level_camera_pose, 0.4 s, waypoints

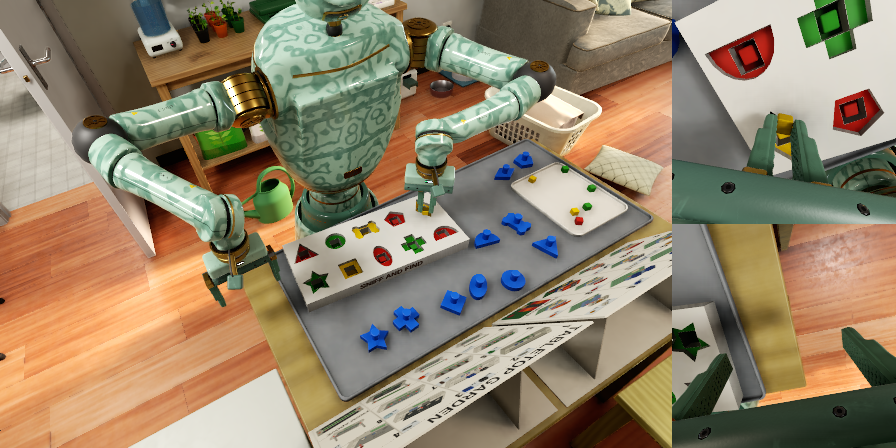R -241 668 460, 0 100 0, -88 0 -47, 110. L 163 720 710, 0 100 1, -98 0 21, 16. Base. Camera 789, -7 73 68, 100 9 0
R440667365500600500412500453110 L541680428500600501402500521016 B500500500

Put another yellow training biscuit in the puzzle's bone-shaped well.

L514680421500600500402500479014
